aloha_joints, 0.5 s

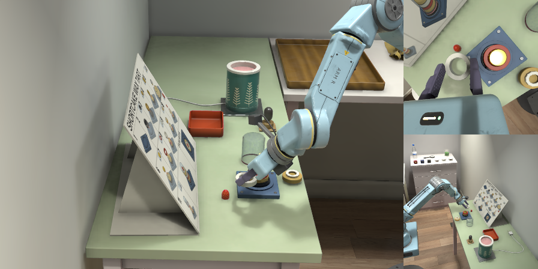R joints -18 53 26 89 116 -65 139, 653 254 72, 57 -33 -75, -51 -86 0, 49. Torso joints 490. Camera 753 1462 782, 1 -89 -46, -100 -2 1
[-0.308, 0.920, 0.448, 1.548, 2.019, -1.137, 2.423, 0.68, 0.490]

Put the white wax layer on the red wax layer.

[-0.090, 0.771, 0.504, 1.875, 1.555, -0.799, 2.324, 0.65, 0.490]
